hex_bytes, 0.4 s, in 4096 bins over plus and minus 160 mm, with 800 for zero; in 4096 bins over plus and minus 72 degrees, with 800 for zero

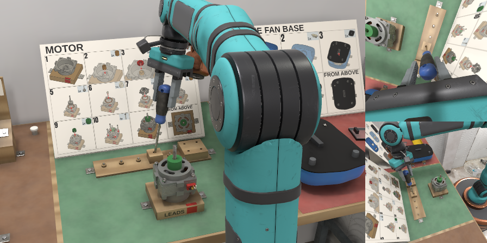R -35 486 982, -15 97 -17, -74 0 68, 42. Camera 655, 1 49 87, 100 -2 0

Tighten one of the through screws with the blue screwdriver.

8037FD7F97F48017FDFE3
